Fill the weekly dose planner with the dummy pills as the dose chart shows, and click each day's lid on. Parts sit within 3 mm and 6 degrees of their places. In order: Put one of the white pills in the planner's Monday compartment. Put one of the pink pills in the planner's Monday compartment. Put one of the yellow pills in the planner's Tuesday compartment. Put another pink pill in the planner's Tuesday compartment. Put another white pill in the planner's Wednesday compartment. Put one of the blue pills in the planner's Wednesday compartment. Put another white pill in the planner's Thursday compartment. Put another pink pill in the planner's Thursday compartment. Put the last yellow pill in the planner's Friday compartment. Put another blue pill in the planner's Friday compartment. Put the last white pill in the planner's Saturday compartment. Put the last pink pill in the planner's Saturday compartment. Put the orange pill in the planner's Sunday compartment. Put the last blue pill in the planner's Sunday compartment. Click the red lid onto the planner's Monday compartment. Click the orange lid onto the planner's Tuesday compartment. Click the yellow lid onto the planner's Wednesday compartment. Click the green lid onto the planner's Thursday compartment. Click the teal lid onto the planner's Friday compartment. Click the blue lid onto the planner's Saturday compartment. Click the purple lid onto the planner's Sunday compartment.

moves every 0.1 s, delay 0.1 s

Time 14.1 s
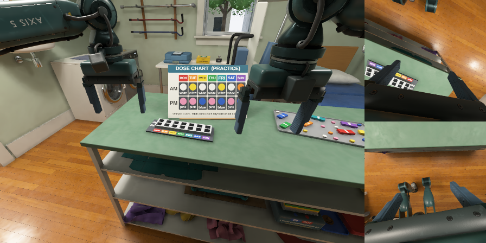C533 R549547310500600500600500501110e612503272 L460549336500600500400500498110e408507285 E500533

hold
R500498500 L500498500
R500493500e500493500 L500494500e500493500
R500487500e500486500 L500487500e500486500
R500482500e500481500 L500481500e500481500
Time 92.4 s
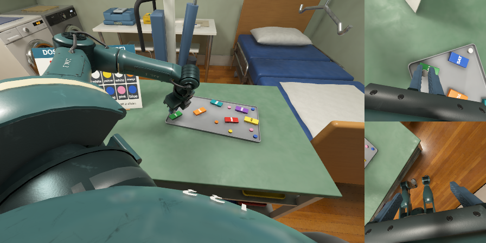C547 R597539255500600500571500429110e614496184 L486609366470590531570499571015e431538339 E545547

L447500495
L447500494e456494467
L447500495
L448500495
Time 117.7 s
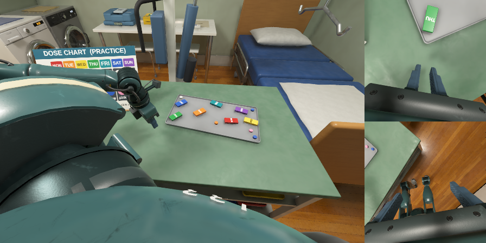C547 R597540255500600500571500429110e614496184 L480610347518598513558500419022e403537314 E545547

L556500496502515496500
L555499496502516496500
L556499496502516496500
L556500497501515496500
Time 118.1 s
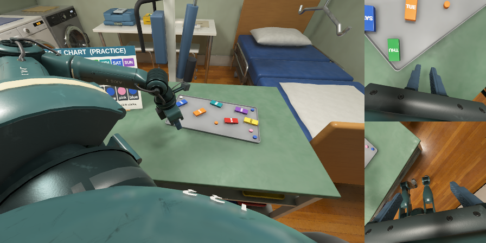C547 R597540255500600500571500429110e614496184 L504610346526596511538500407022e419538331 E545547

L556500496501515496500
L555500496501516496500
L555500496501516496500e547498522
L556500496501515496500e548498518
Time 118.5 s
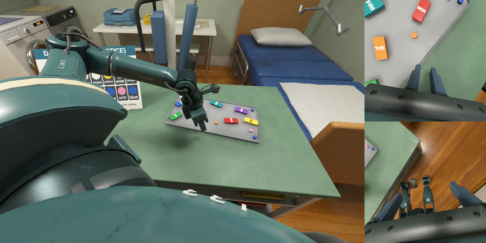C547 R597540255500600500571500429110e614496184 L529610344532594505515500401022e439538343 E545547

L556498497501515496500
L556499496500516496500
L555500497500516496500
L552500497500514496500
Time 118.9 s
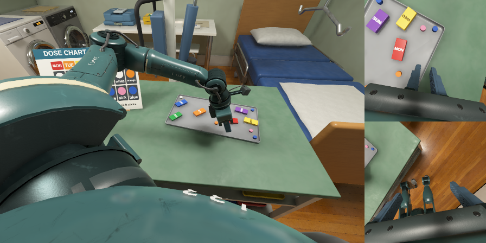C547 R597540255500600500571500429110e614496184 L553610343538593497491500400022e461540348 E545547

L547501497500513496500
L536506498499510497500
L525510499499507498500
L513508499
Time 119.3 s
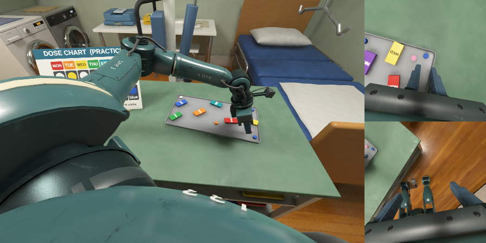C547 R597540255500600500571500429110e614496184 L570613342540591489475499403022e475544347 E545547

L504502500501501499500
hold
hold
L511508498
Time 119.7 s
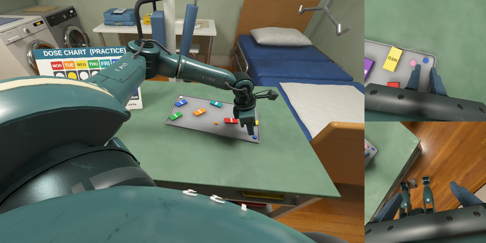C547 R597540255500600500571500429110e614496184 L571613342541591489474500403022e476544347 E545547

L522515495
L519517495
L509513498500499500497
L502508499
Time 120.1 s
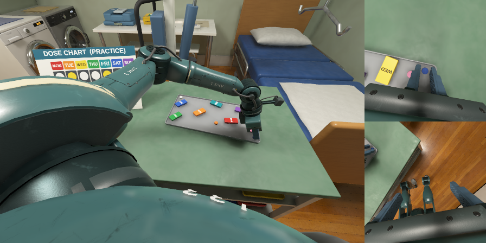C547 R597540255500600500571500429110e614496184 L578620341540591489475500403019e484548345 E545547

L500504500
L500502500
hold
hold
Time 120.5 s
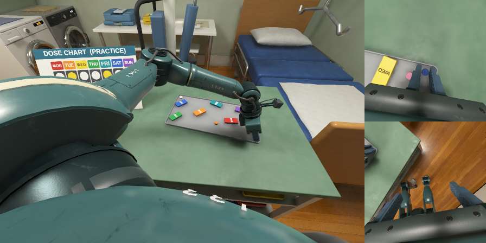C547 R597540255500600500571500429110e614496184 L578621341541591490475500403019e484549345 E545547

L500500500500501500496
hold
L500500500500500500496
hold
L500498500500500500496
L500489500500500500505
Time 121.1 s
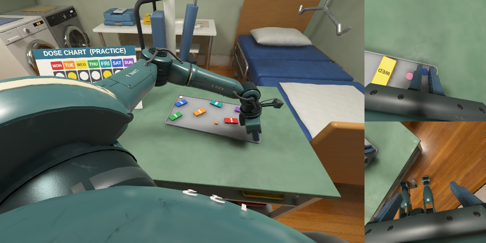C547 R597540255500600500571500429110e614496184 L578621341541591490475500403015e484549345 E545547

L498479500e496486503
L488476500
L475480501
L461489501
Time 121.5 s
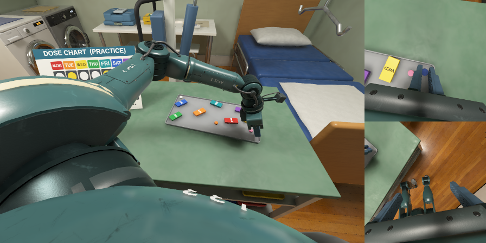C547 R597540255500600500571500429110e614496184 L574612341541591490475500403015e478543347 E545547

L453496501
L448500501
L447500502
L447501502
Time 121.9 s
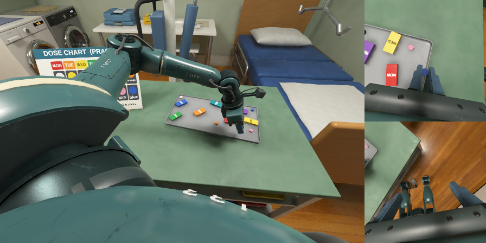C547 R597540255500600500571500429110e614496184 L553610341541591490475501403015e456541347 E545547

L447501501
L446501501
L446501501
L447500502
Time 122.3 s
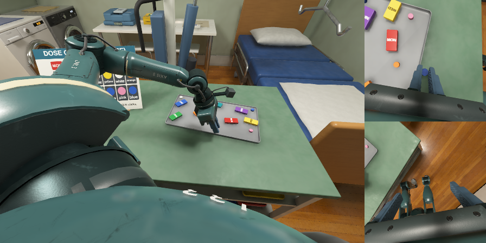C547 R597540255500600500571500429110e614496184 L530610341541591490475500403015e433540340 E545547

L447500502
L447500502
L447501501
L447500501
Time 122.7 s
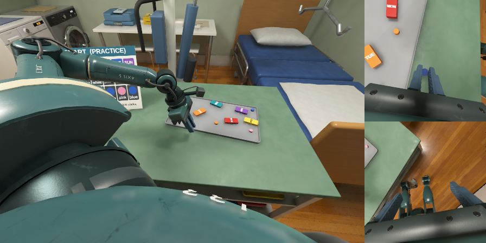C547 R597540255500600500571500429110e614496184 L507610342541591489475500403015e413538327 E545547

L447500502e464495461
Re500502500 L447500502e468497459
L447501502e471497459
L447501502e477496460
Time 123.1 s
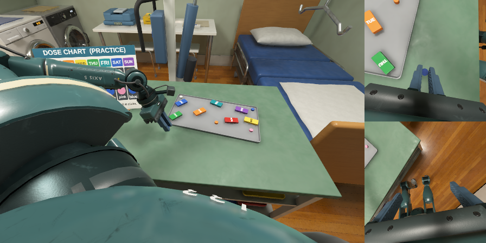C547 R597540255500600500571500429110e614496184 L483610342541591489475500403015e399535309 E545547

L447501502500500501500e481495462
L446501502e485497464
L447500502e487498465
L447500502
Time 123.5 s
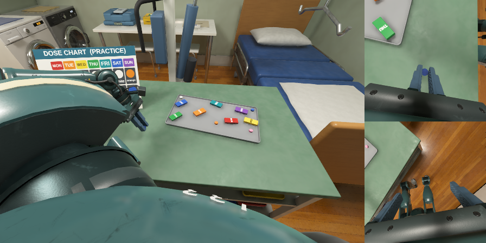C547 R597540255500600500571500429110e614497184 L460610342541591489475500403015e392534293 E545547

L447500502
L446501502
L446501502e496502480
L447500501
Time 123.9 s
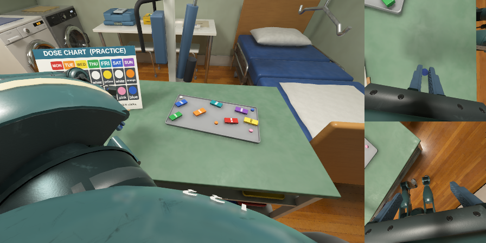C547 R597540255500600500571500429110e614497184 L436610343541591489475500403015e390534283 E545547

L447500501
L447500502
L447501502
L447501502e499506499
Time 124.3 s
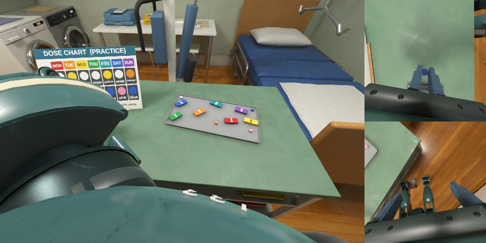C547 R597540255500600500571500429110e614497184 L413610343541590489475500403015e389535279 E545547

L447500502
L450500502
L455502501500500501500
L465506501
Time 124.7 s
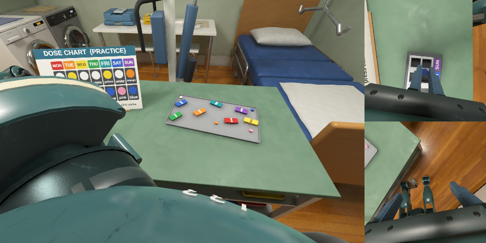C547 R597540255500600500571500429110e614497184 L391610343542590489475500403015e390537283 E545547

L476509501
L487507501
hold
hold
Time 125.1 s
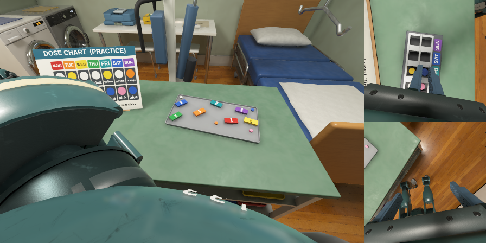C547 R597540255500600500571500429110e614497184 L382613343541590489475500403015e391539286 E545547

hold
L500503501
L500506501
L501505501500501500500
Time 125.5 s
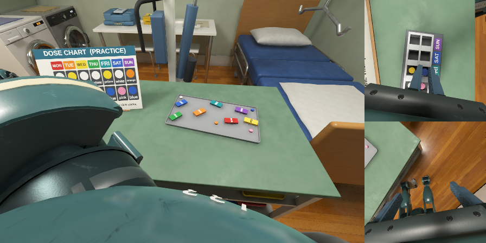C547 R597540255500600500571500429110e614497184 L382614344541591489475500403015e391540287 E545547

L500502500500501500510
hold
L500500500
hold
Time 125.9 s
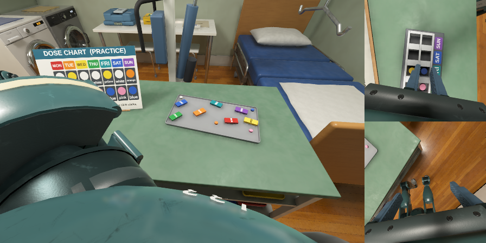C547 R597540255500600500571500429110e614497184 L382615344541590489474500403025e391540287 E545547

L502499500500500500496
L508492500
L517486500500500500496
L530489501500500500496
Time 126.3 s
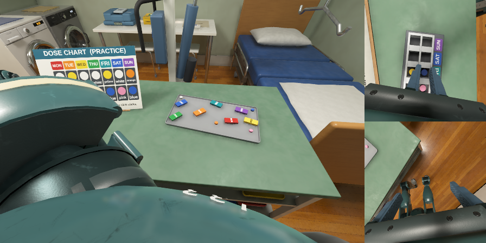C547 R597540255500600500571500429110e614497184 L385613344541591489474500403019e390538285 E545547

L541495502500499500496e497495489
L549499504500499500496e498498493
L553499506500500500496e499499499
L555500507500500499497
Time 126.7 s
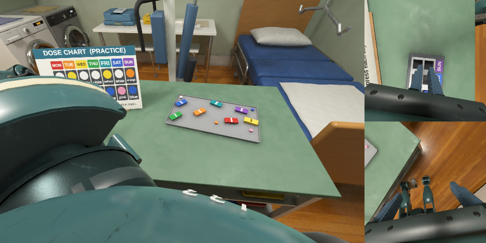C547 R597540255500600500571500429110e614496184 L403610345540591489475500403011e390536282 E545547

L555500509500500499497
L555500511500500499497
L554500513
L553500514500500500497e506503525
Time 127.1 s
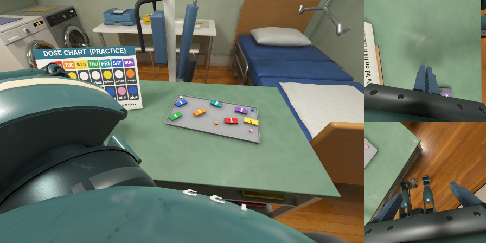C547 R597540255500600500571500429110e614497184 L427611350541591489474500403003e391535289 E545547

L553499516e509504529
L553499519e511502533
L551500520500500499500e515503536
L551500522
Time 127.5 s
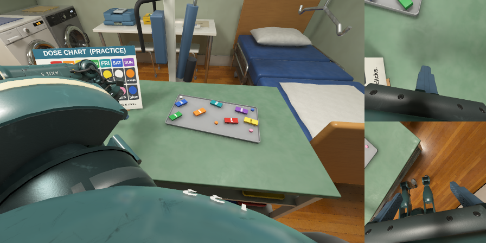C547 R597540255500600500571500429110e614497184 L450610358540591489474499403000e396536303 E545547

L550500524
L548500527
L545500531
L541500536
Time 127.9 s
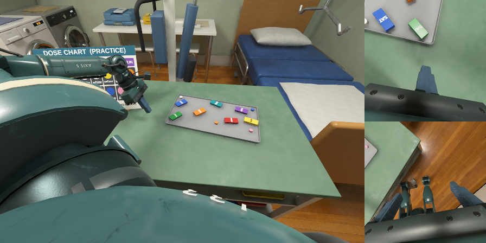C547 R597540255500600500571500429110e614496184 L471610369541591489474499403000e408537321 E545547

L537500541
L532500545
L528500547e545501532
L523500546
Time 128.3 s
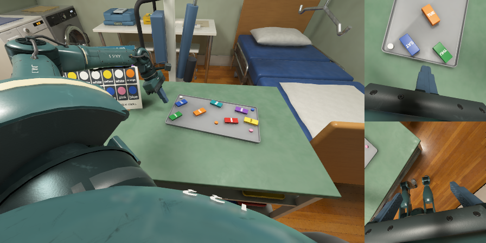C547 R597540255500600500571500429110e614496184 L487610388541591488474499403000e427538337 E545547

L518500544
L512507534
L508511525
L502509513
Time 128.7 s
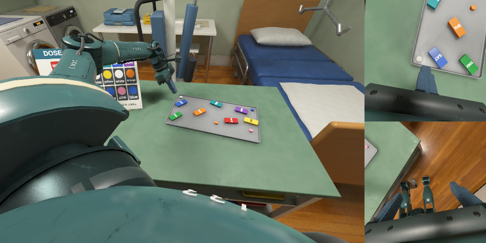C547 R597540255500600500571500429110e614497184 L494612404541590488474499403000e445542345 E545547

hold
L499500501
hold
hold
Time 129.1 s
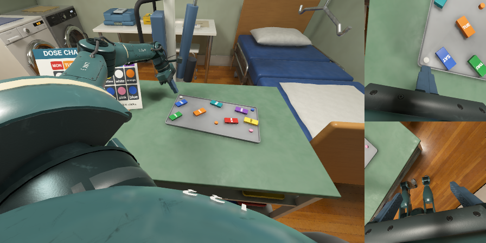C547 R597540255500600500571500429110e614497184 L494613406541591489474500403000e447543345 E545547

L515506495
L527511491
L522512493
L507511498
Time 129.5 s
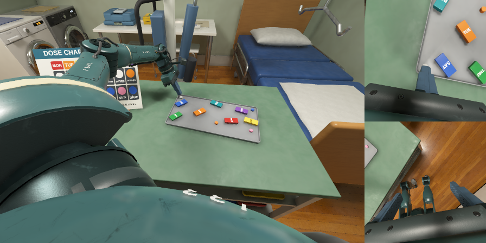C547 R597540255500600500571500429110e614497184 L502617404541591489474500403000e449544346 E545547

L500507500
L500504500
L501504498
L503504497
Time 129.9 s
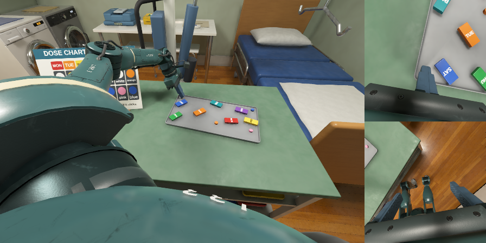C547 R597540255500600500571500429110e614497184 L502619404541591489475500403000e450545346 E545547

L504504495
L505503494
hold
L501502498
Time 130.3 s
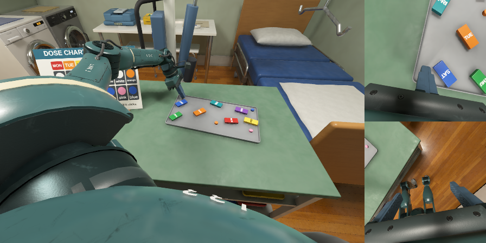C547 R597540255500600500571500429110e614497184 L504618403541591490475501403000e449544346 E545547

L500496499
L498490500499500500525
L488486503
L480487505
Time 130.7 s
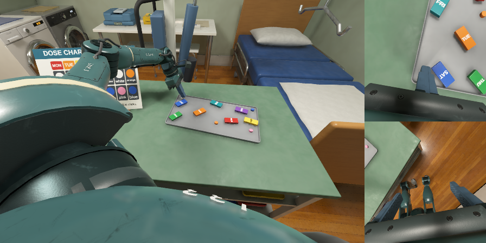C547 R597540255500600500571500429110e614497184 L503616402541591489475500403005e447543345 E545547

L484492504
hold
hold
hold
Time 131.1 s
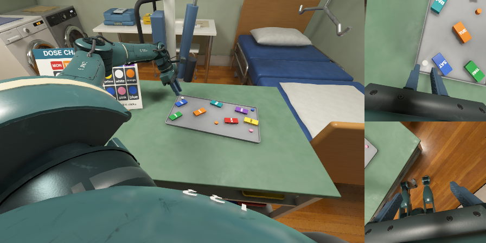C547 R597540255500600500571500429110e614497184 L498613404541590489475500403025e445542345 E545547

hold
hold
L500500501501502502500
L501500501501505503500
L502501501501509505500
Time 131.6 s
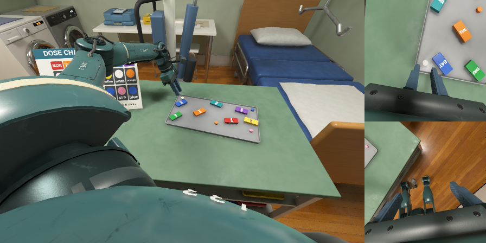C547 R597540255500600500571500429110e614497184 L498613404539592488471500404025e447542345 E545547

L502501500502512506500
L502501501504514507500
L501501501504516508500
L502501501504516508500
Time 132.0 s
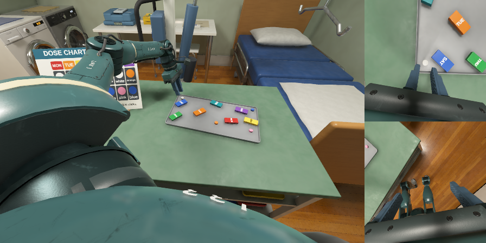C547 R597540255500600500571500429110e614497184 L499613404526595485452500412025e454542347 E545547

L502501501505516508500e514494502
L502501501506516507500
L502500501506516507500
L502501501506516506500
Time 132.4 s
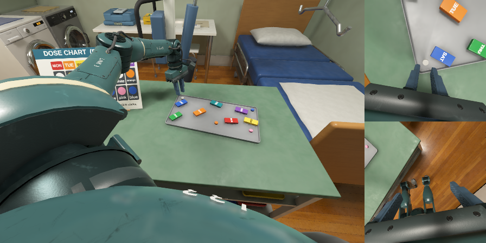C547 R597540255500600500571500429110e614497184 L500614405512599489432500426025e459540347 E545547

L502501501507516506500
L502501501507515505500
L502500501506514504500
L501501501505511504500
